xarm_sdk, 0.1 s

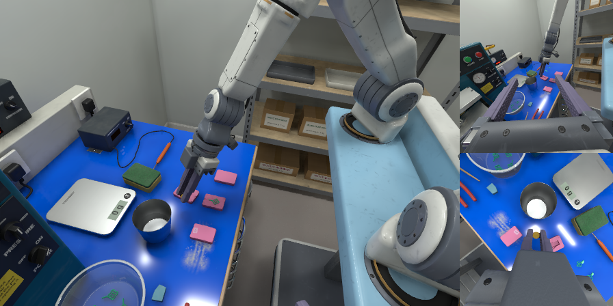R 693 51 861, 31 28 -91, 72 -69 3, 14. L 494 327 1081, 57 -79 -23, -82 -55 -13, 80. Camera 533 380 1344, 12 -72 -69, -97 -23 7
right.set_servo_cartesian([692.9, 50.9, 860.6, 178.0, -24.3, 47.2])
right.set_gripper_position(154)
left.set_servo_cartesian([494.1, 327.2, 1081.3, -150.4, -74.8, -84.7])
left.set_gripper_position(850)

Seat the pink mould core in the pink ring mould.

right.set_servo_cartesian([701.9, 14.8, 851.6, 178.5, -24.9, 59.2])
right.set_gripper_position(127)
left.set_servo_cartesian([494.1, 327.2, 1081.4, -150.4, -74.8, -84.7])
